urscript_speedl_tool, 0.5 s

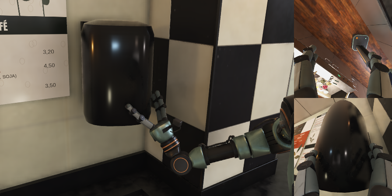R 0 283 922, -55 -76 34, 59 -6 81, 126, tips 0 -75 146, 12 74 147, -12 74 147. L -52 156 -151, 0 100 0, 18 0 98, 126, tips 0 75 145, 12 -74 147, -12 -74 147. Camera 1606, 1 28 96, 100 -4 0

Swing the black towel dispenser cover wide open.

speedl(in_tool([0.005, -0.111, 0.015, -0.27, -0.06, -0.36]), a=5) # right
rq_move(0) # right
set_thumb([0.000, 0.000, 0.000]) # right
set_index([0.000, 0.000, 0.000]) # right
set_middle([0.000, 0.000, 0.000]) # right
speedl(in_tool([-0.001, 0.000, 0.000, 0.00, 0.00, 0.00]), a=5) # left
rq_move(0) # left
set_thumb([0.000, 0.000, 0.000]) # left
set_index([0.000, 0.000, 0.000]) # left
set_middle([0.000, 0.000, 0.000]) # left
